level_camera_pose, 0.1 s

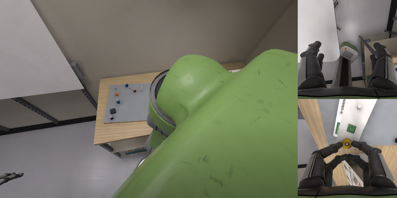R 318 667 456, -1 100 0, -6 0 100, 20, tips 17 -19 146, 18 18 146, -18 5 141, -18 -5 141. L -581 583 -70, 0 100 0, 5 0 100, 126, tips 18 74 147, 18 -74 147, -18 -74 147, -18 74 147. Base. Head -56 55. Camera 784, 0 82 57, 100 0 0
R579667364499600500494500600020t500500500i500500500m500500500r500500500 L355646233500600500505500600126t500500500i500500500m500500500r500500500 B500500500 E500500

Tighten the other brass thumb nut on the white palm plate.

R580667364499600500503500600005t501533482i500456472m500471481r500529481
